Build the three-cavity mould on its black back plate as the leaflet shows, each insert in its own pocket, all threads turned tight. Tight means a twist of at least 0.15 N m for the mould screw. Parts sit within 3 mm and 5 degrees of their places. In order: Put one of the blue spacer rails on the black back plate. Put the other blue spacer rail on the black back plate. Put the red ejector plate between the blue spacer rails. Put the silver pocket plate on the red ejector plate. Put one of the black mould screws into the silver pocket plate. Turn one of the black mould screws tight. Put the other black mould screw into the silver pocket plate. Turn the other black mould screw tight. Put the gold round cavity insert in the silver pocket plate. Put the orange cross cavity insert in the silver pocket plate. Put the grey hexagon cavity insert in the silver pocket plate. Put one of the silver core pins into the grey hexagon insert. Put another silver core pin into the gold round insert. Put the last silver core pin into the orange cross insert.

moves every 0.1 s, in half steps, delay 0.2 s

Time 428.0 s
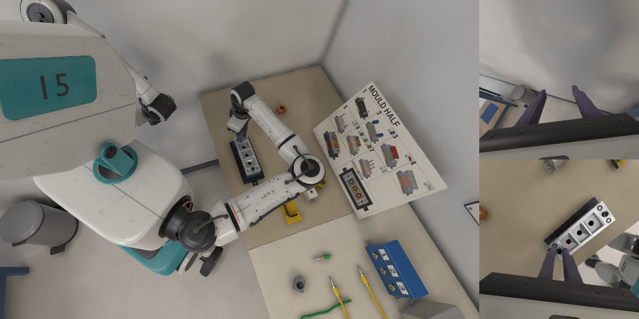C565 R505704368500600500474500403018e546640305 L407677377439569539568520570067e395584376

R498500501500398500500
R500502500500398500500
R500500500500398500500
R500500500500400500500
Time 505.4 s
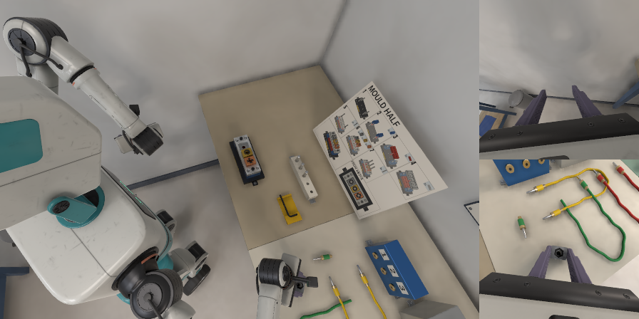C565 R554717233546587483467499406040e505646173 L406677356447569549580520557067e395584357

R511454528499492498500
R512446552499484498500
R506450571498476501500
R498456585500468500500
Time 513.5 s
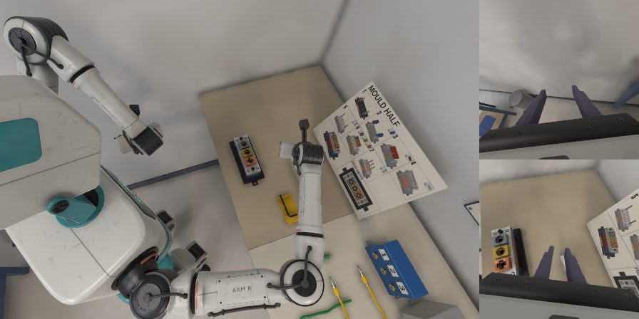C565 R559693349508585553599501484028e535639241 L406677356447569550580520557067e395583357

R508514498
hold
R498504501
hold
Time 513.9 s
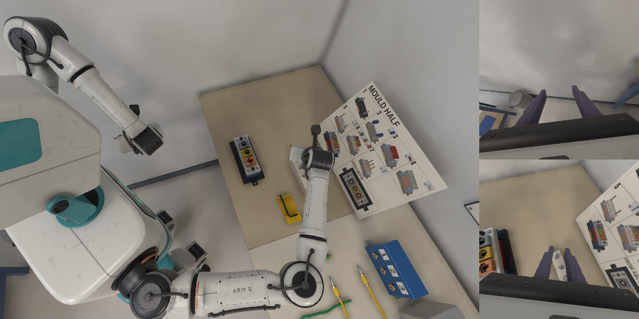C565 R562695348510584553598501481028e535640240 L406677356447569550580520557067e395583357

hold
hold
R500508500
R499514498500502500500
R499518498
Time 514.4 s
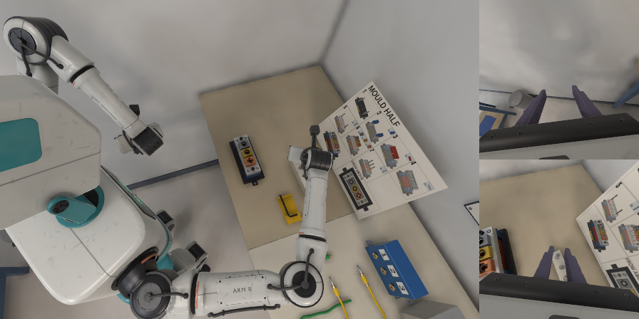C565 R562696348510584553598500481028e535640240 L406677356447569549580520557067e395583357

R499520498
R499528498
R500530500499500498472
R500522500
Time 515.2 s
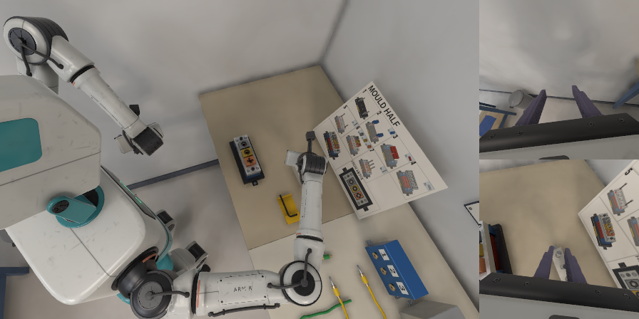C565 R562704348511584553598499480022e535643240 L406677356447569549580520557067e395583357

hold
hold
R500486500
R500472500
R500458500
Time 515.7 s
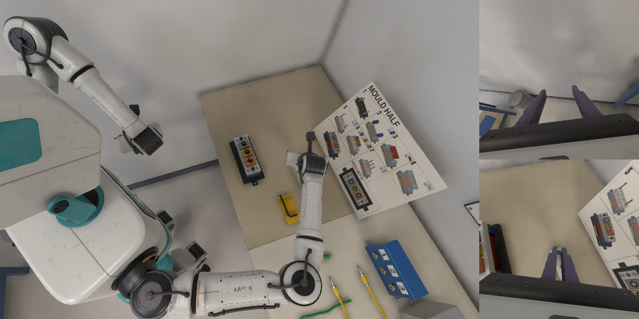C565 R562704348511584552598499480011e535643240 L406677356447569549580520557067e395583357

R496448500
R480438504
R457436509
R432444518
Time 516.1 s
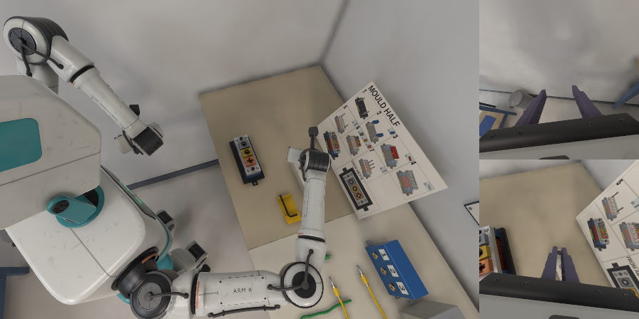C565 R560692348511584553598500480011e535639240 L406677356447569549579520557067e395583357

R414458521
R405472521e495470516
R401480523e494474523
R400486524
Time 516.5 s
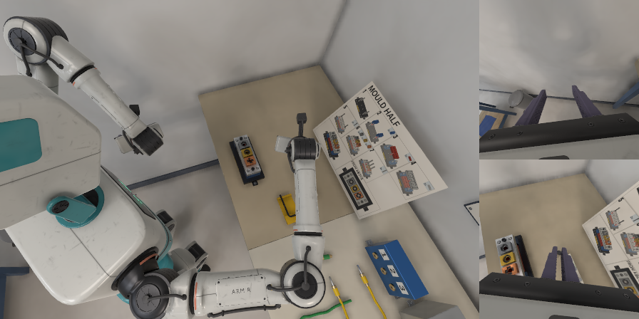C565 R545683352512584553598499479011e534633242 L406677356447569549579520557067e395583357

R400492524
R400496524
R403500522
R421508517
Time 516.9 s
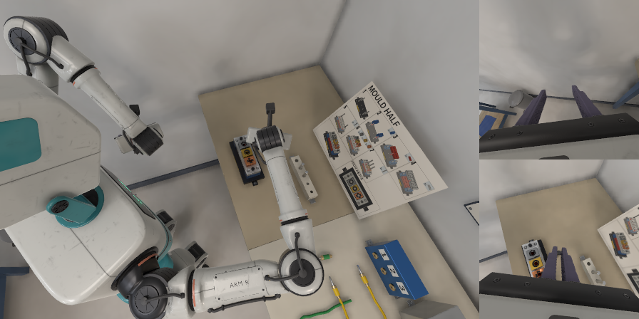C565 R521680358512584553598499479011e533629251 L406677356447569549579520557067e395583357

R446514513
R472516508
R492514502
R500508500
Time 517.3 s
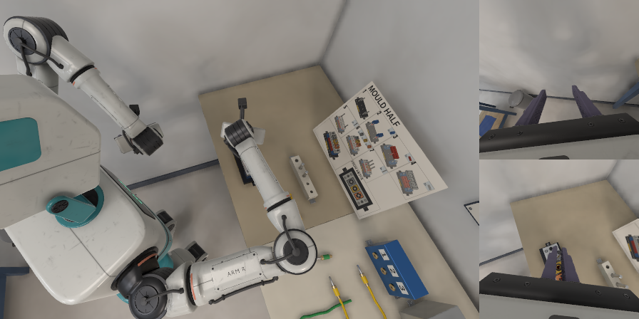C565 R508682361512584552598499480011e531629257 L406677356447569549580520557067e395583357

R500504500
hold
hold
hold
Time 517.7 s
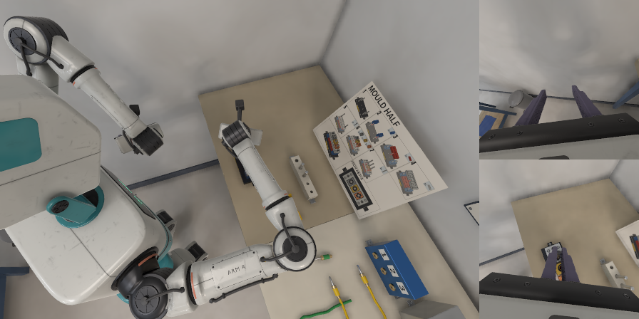C565 R508684361511584553598499480011e531630257 L406677356447569550580520557067e395583357

R499502498
R499504498
R501508497
R501510497
R500510500e498494501
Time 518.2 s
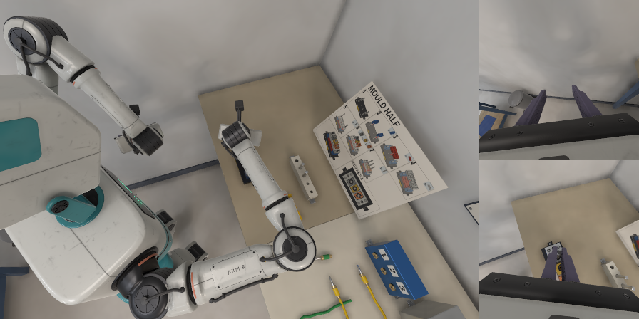C565 R508685361511584553598499480011e531630257 L406677356447569549580520557067e395583357

R500510500e498494501
R500510500e499502503
R500512500e501508502
R500512500
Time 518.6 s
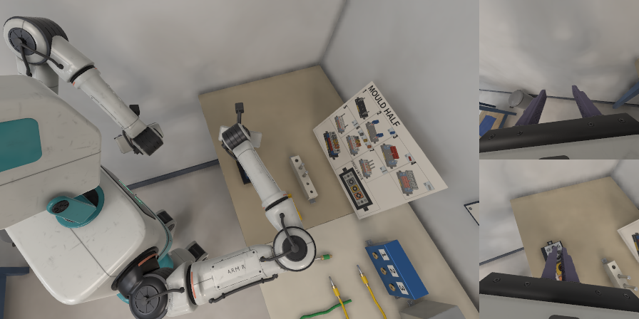C565 R508687361511584553598499480011e531630257 L406677356447569549580520557067e395583357

R500512500
R499510498
R499510498
R500510500
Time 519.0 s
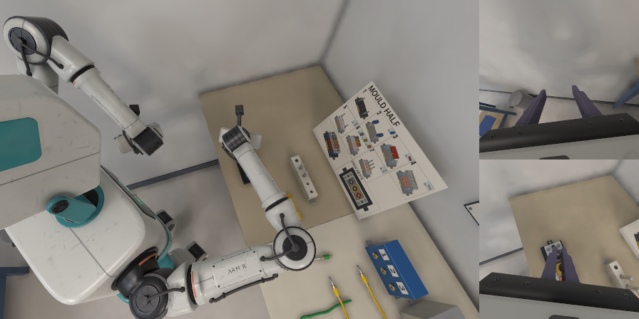C565 R508690361512584553598499480011e531632257 L406677356447569549580520557067e395583357

R500512500
R500512500
R500512500
R500510500
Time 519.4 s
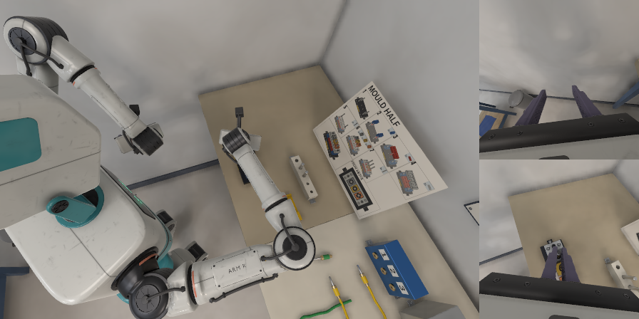C565 R508693361511584553598499480011e532633257 L406677356447569549580520557067e395583357

R500510500
R500510500
R500510500
R500510500
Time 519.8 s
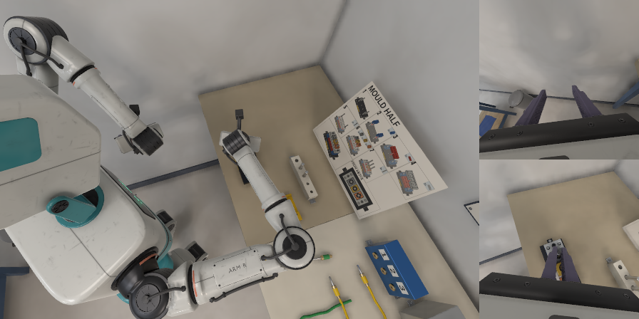C565 R508695361511584553598499480011e532634257 L406677356447569550580520557067e395583357

R500512500
R500512500
R500510500
R500510500
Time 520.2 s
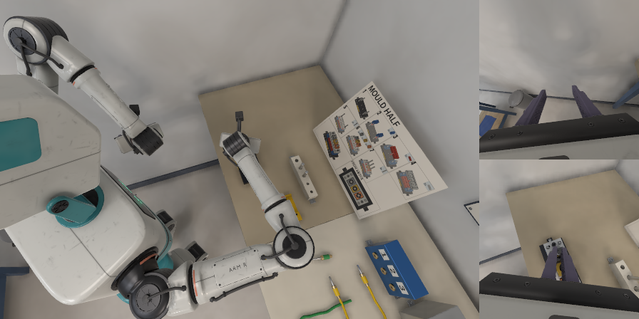C565 R508698361511584552598500480011e532635258 L406677356447569550580520557067e395583357

R500510500
R500510500
R500510500
R499508498
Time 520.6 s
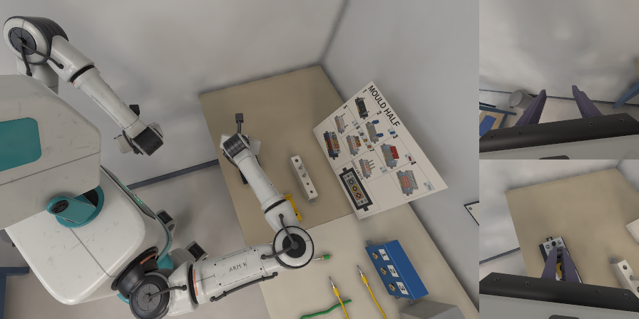C565 R508700361511584553598499480011e532636258 L406677356447569549580520557067e395583357

hold
hold
R500500500500500500500
hold
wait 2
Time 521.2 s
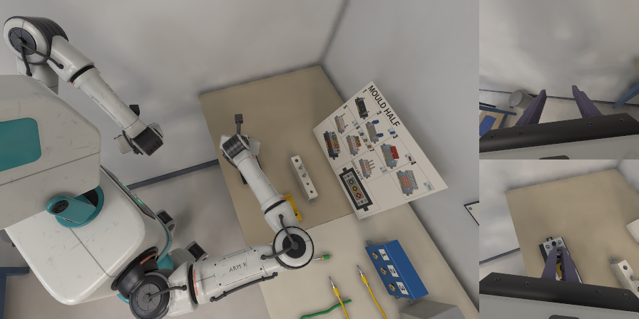C565 R508700361512584553598499480011e532637258 L406677356447569549580520557067e395583357

R500500500500500500510
R500504500
R500506500498500501500
R500508500
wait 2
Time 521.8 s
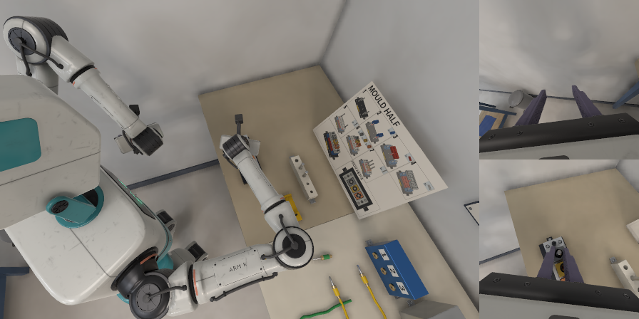C565 R508700361511584553598500480021e532637258 L406677356447569550580520557067e395583357

R500480500
R505458497500502500507
R531458490500508500500
R561476479500516500500
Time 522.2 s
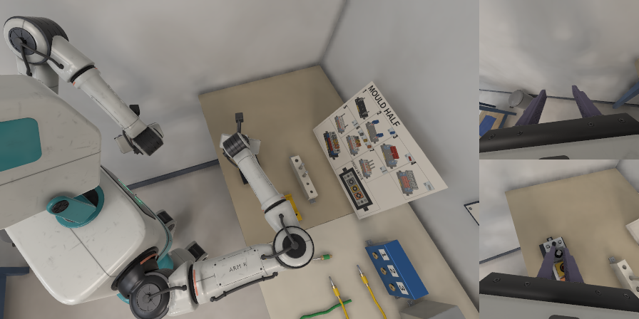C565 R508696361512584553598500479021e532635257 L406677356447569549579520557067e395583357

R584488471500522500500
R598492466500524500500e509494457
R601494464500526500500
R602498462500526500500
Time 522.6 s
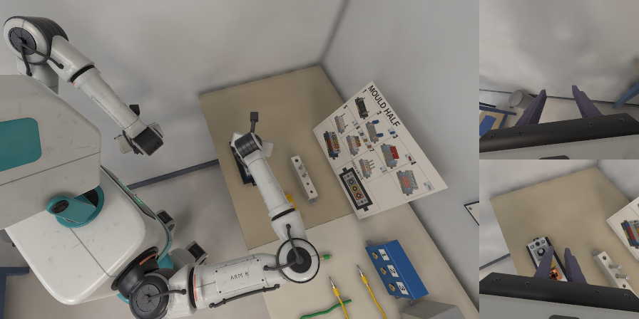C565 R528692354520584550593500463028e534634249 L406677356447569549580520557067e395583357

R602502462497526499500
R601502464499526498500
R599502465500526500500
R598506466500526500500e501500481
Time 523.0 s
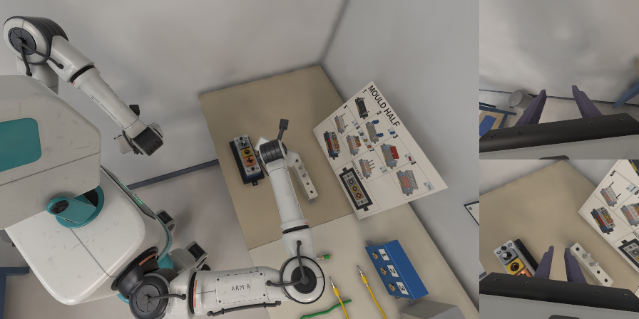C565 R550692345530585544583500445028e535635241 L406677356447569549580520557067e395583357

R580510471500522500500
R555512480500514500500
R527516490499508498500
R508514498
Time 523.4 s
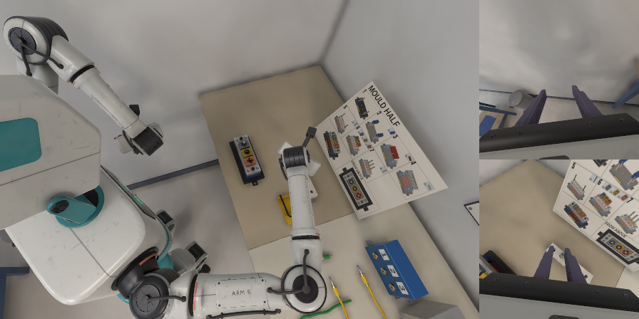C565 R565694340534585540576500434028e535636238 L406677356447569550580520557067e395583357

R500508500
R500504500
hold
hold
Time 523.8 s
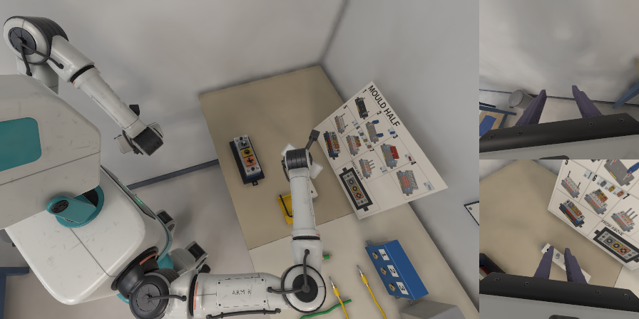C565 R566696340536585539575499433028e535636238 L406677356447569550580520557067e395583357

hold
R497506499
R497514499501498502500
R499518498
R502516499
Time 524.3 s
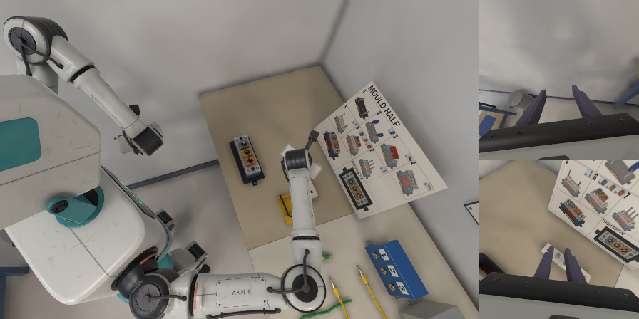C565 R565698339535585540575500434028e535637238 L406677356447569549580520557067e395583357

R500522500502500499500
R500530500502500499472
R500524500
R500510500
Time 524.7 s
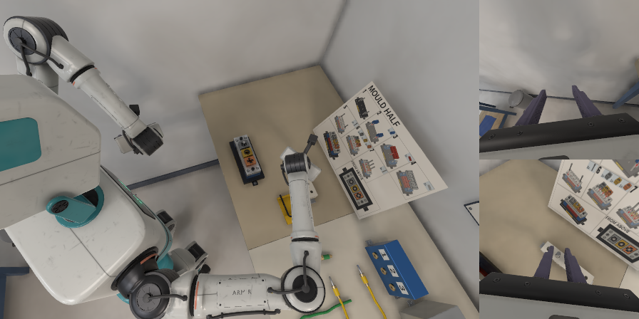C565 R565703339535584541575500434028e535639237 L406677356447569550580520557067e395583357

hold
hold
R500502500
hold
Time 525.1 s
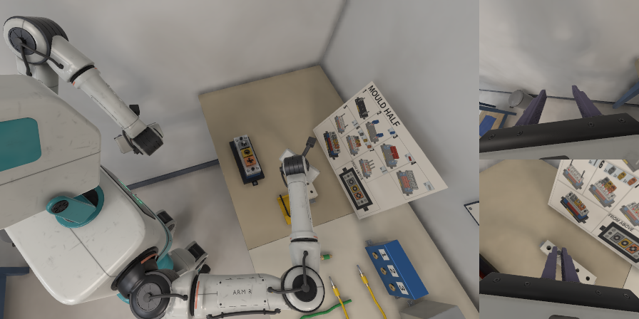C565 R565704339535584541575500434011e535640237 L406677356447569549580520557067e395583357

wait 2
R500490500
R500476500
R498456501
R496446500500498500500
R480438504500494500500
R460434510500490500500e497470499
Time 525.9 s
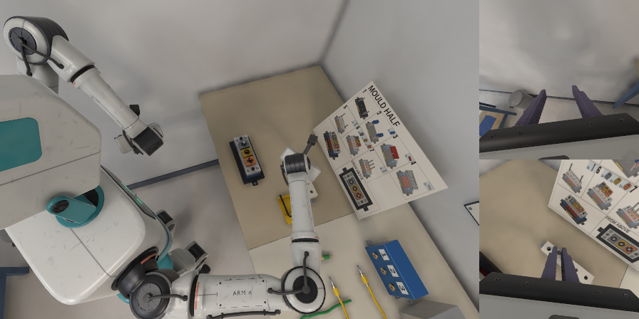C565 R565696339535584541576500434011e535637237 L406677356447569549579520557067e395583357

R435444514500482500500e496470502
R413458519500476500500
R403472522500474500500
R401478523500472500500
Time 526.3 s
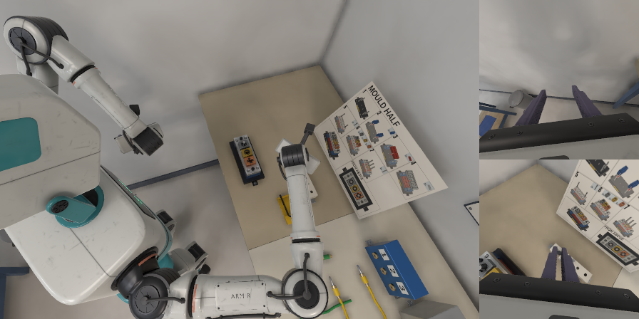C565 R554685342531584544582500442011e535632237 L406677356447569549579520557067e395583357

R399486522500472500500
R397492523500472500500
R397496523501472502500
R401500523499472503500e495490530
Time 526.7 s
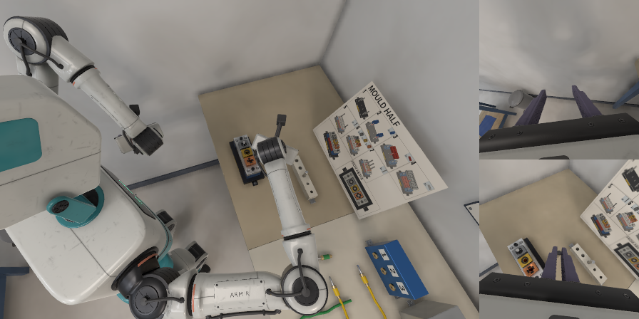C565 R532681347522584550592500461011e534630241 L406677356447569549579520557067e395583357

R421508517498478501500
R445514511500484500500
R472516506
R492512502
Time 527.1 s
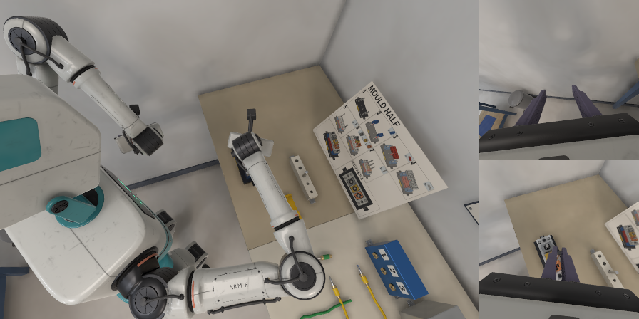C565 R511682352511584553598500480011e533629247 L406677356447569549579520557067e395583357

R500508500
R502504499
hold
hold
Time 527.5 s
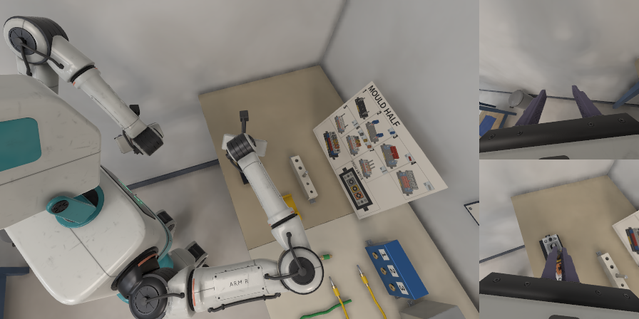C565 R510684352510584553598500480011e533630247 L406677356447569550580520557067e395583357

hold
R501502502
R503504501500498500500
R502508499
R502510499
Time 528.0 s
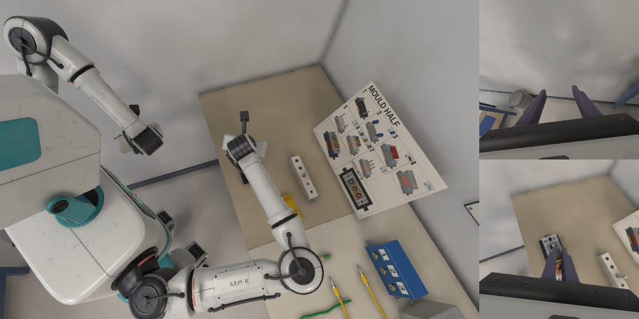C565 R511685352510584553598500481011e533630247 L406677356447569549580520557067e395583357

R500510500
R500510500
R500512500
R500512500
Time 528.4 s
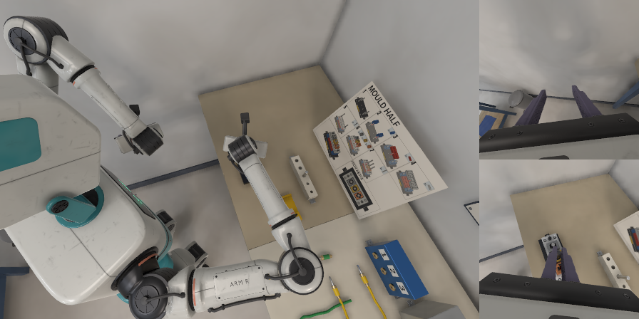C565 R511687352510584553598500481011e534632247 L406677356447569549580520557067e395583357

R500512500
R500510500
R500510500
R500510500
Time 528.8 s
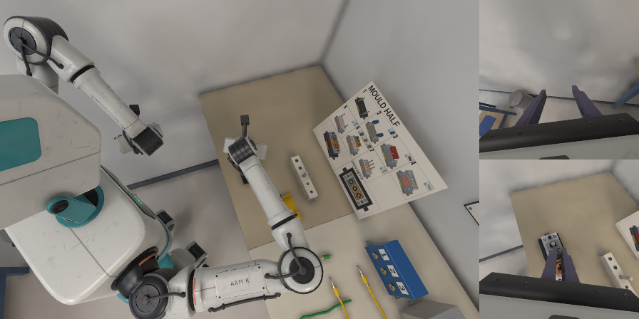C565 R511689352510584553598500481011e534633247 L406677356447569549580520557067e395583357

R500512500
R500512500
R500510500
R500510500
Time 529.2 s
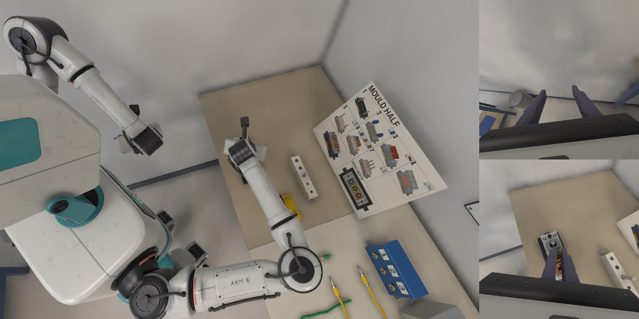C565 R511692352510584553598500481011e534634247 L406677356447569549580520557067e395583357

R500510500
R500510500
R500512500
R500512500
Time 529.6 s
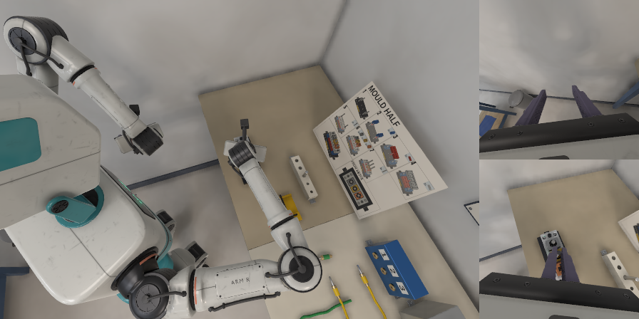C565 R511694352510584553598500481011e534635247 L406677356447569549580520557067e395583357

R500510500
R500510500
R500512500
R500512500
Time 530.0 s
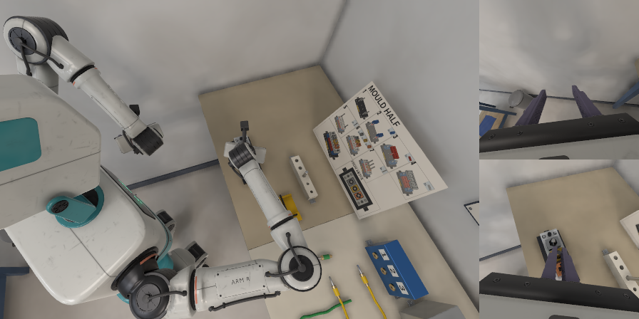C565 R511697352510584553598500481011e534636247 L406677356447569549580520557067e395583357

R500510500
R500510500
R500512500
R500512500e500498500
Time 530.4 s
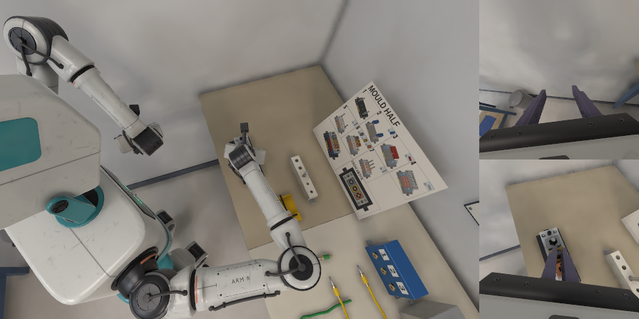C565 R511699352510584553598500481011e534638248 L406677356447569550580520557067e395583357

hold
hold
R501500502500500500500
hold
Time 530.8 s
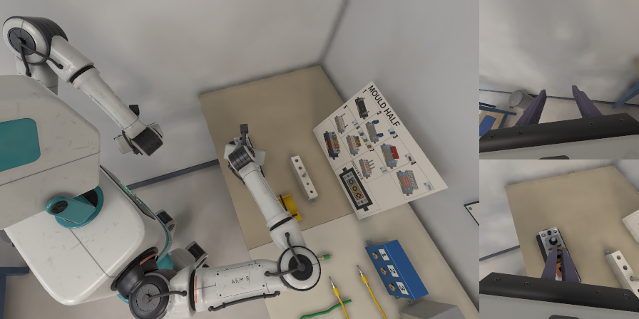C565 R511700352510584553598500481011e534637248 L406677356447569550580520557067e395583357

hold
hold
R500500500
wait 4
R500502500500500500510
R500506500
R500508500
R502508499498500501500
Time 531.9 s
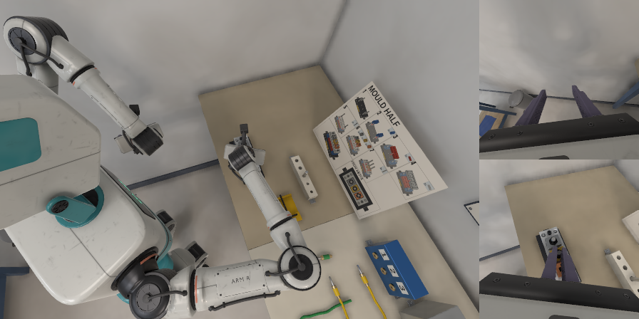C565 R511700352510584554598500481011e534637247 L406677356447569550580520557067e395583357

hold
R500504500
hold
hold
R500478500
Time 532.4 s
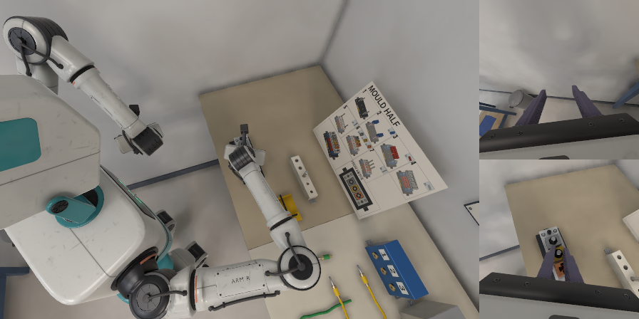C565 R511700352510584553598500481021e534637248 L406677356447569550580520557067e395583357

R505458497500502500507
R531458490500508500500
R559476480500516500500
R582488472498522501500
